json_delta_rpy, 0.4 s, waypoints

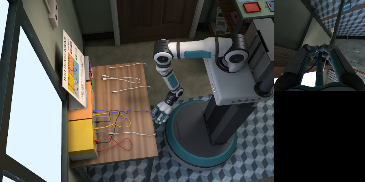R 434 82 705, 57 51 -65, -32 86 40, 8, tips 0 -10 146, 10 -3 146, 9 11 147, -6 9 145, -10 -3 146. Base. Camera 628 781 2360, -5 -49 -87, -99 11 0

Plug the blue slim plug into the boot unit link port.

{"arm": {"position": {"x": -2.4, "y": -4.1, "z": 102.4}, "rotation": {"roll": 11.1, "pitch": 17.2, "yaw": -18.4}, "grip": 0.00, "thumb": {"thumb_x": 0.5, "thumb_y": 11.5, "thumb_z": -7.0}, "index": {"index_x": -16.5, "index_y": 5.5, "index_z": -11.0}, "middle": {"middle_x": -11.5, "middle_y": -16.5, "middle_z": -12.0}, "ring": {"ring_x": 8.0, "ring_y": -12.0, "ring_z": -10.0}, "little": {"little_x": 18.0, "little_y": 6.0, "little_z": -12.0}}}
